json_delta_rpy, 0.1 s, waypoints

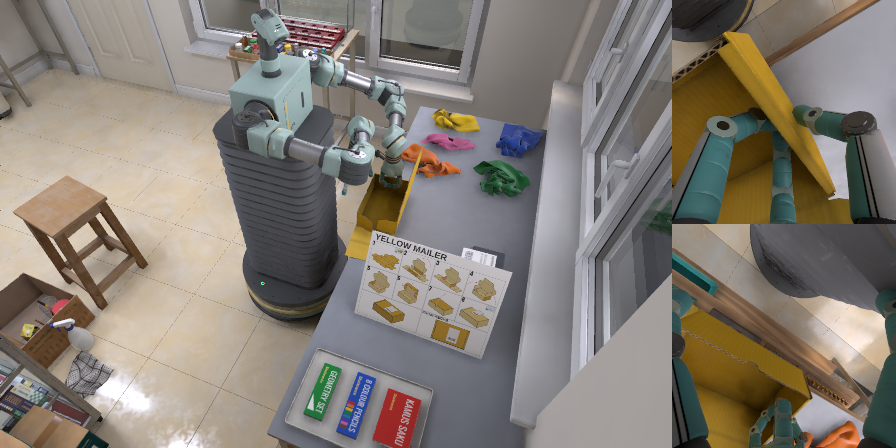R 295 20 885, -18 -4 -98, -15 99 -2, 142, tips 0 -92 141, 79 46 141, -79 46 141. L 441 132 795, 0 10 -99, -3 99 10, 7, tips 0 17 144, 6 -6 142, -6 -6 141. Base. Camera 752 -1171 2036, -27 61 -75, 93 37 -3

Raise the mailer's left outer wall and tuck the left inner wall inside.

{"right": {"position": {"x": 3.7, "y": 44.6, "z": -10.0}, "rotation": {"roll": -1.9, "pitch": -0.8, "yaw": -3.9}, "thumb": {"thumb_x": 0.0, "thumb_y": -0.1, "thumb_z": -0.1}, "index": {"index_x": -0.2, "index_y": -0.1, "index_z": 0.0}, "middle": {"middle_x": 0.1, "middle_y": 0.2, "middle_z": -0.1}}, "left": {"position": {"x": -1.9, "y": -0.8, "z": -4.0}, "rotation": {"roll": -0.3, "pitch": 0.4, "yaw": 0.1}, "grip": 0.00, "thumb": {"thumb_x": 0.0, "thumb_y": -9.5, "thumb_z": -3.9}, "index": {"index_x": -6.6, "index_y": 6.4, "index_z": -4.5}, "middle": {"middle_x": 5.5, "middle_y": 6.4, "middle_z": -4.2}}, "base": {"forward": -0.1, "left": 0.2, "turn_left": 0.1}}
